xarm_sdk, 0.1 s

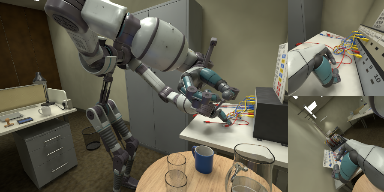R 737 -597 1156, 66 -67 -35, -71 -70 0, 7, tips 24 39 133, 26 78 135, 9 54 93. L 846 86 815, 71 14 -69, 20 -98 1, 7, tips 24 -38 132, 26 -78 134, 8 -54 93. Base. Camera 702 -927 1251, -40 88 -24, 91 40 -7
right.set_servo_cartesian([736.5, -597.2, 1156.5, -179.6, -69.8, -45.6])
right.set_gripper_position(49)
right.move_thumb(24.0, 38.7, 133.2)
right.move_index(26.2, 77.9, 135.4)
right.move_middle(8.8, 54.0, 93.0)
left.set_servo_cartesian([845.7, 86.1, 815.3, 179.4, -46.7, 11.9])
left.set_gripper_position(51)
left.move_thumb(24.3, -38.5, 132.4)
left.move_index(26.4, -77.7, 134.4)
left.move_middle(8.4, -54.3, 93.3)
base.move(0.0, 0.0, 0.0)

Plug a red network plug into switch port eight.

right.set_servo_cartesian([736.2, -596.2, 1157.2, -179.6, -69.8, -45.5])
right.set_gripper_position(50)
right.move_thumb(24.1, 38.8, 133.2)
right.move_index(26.1, 77.7, 135.4)
right.move_middle(8.8, 54.1, 92.4)
left.set_servo_cartesian([843.5, 90.4, 827.4, 179.0, -47.1, -0.8])
left.set_gripper_position(65)
left.move_thumb(24.3, -37.5, 133.4)
left.move_index(26.4, -79.7, 135.4)
left.move_middle(8.4, -53.9, 93.0)
